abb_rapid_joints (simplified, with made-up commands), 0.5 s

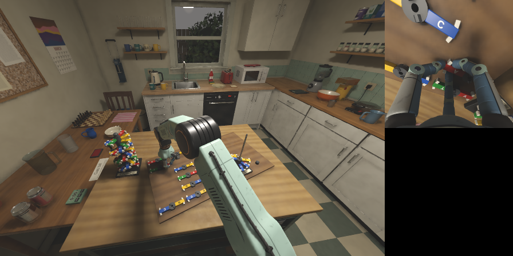R joints -8 46 74 -1 54 -81, 602 84 928, 1 -1 -100, 0 100 -1, 17, tips 0 -16 147, 14 8 147, -14 9 147. Torso joints 303. Base. Head -25 35. Camera 50 173 1573, 75 -35 -57, -42 -91 0
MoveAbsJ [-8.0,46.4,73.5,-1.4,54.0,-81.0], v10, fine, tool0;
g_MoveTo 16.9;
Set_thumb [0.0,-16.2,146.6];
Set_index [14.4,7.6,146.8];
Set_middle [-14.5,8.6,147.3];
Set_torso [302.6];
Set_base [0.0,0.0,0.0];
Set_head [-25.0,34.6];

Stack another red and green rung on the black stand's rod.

MoveAbsJ [-7.9,41.9,73.0,-1.4,59.0,-79.7], v150, fine, tool0;
g_MoveTo 0.0;
Set_thumb [0.0,-5.6,141.9];
Set_index [1.5,1.2,139.3];
Set_middle [-3.9,2.2,140.5];
Set_base [-0.2,0.0,0.0];
Set_head [-24.8,34.6];
